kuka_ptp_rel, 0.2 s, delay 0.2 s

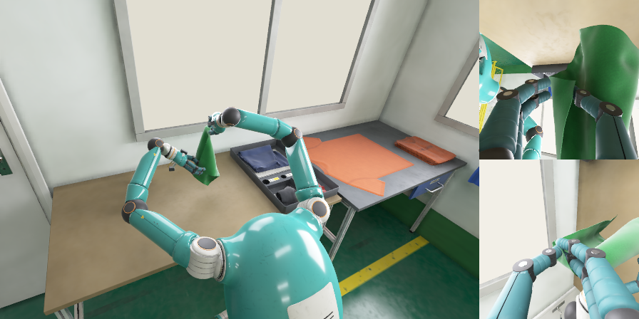R joints 158 46 -74 85 73 -93 -110, 609 -3 1188, 82 1 -57, -57 -1 -82, 0, tips 0 -1 144, 12 3 146, -12 3 148. L joints 110 59 -43 75 -49 87 34, 562 60 1003, -22 -79 -57, 96 -27 0, 26, tips 0 22 146, 12 -21 146, -12 -21 147. Torso joints 301. Base. Camera -370 435 1727, 70 -45 -55, -49 -87 8

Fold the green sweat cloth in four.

; hold
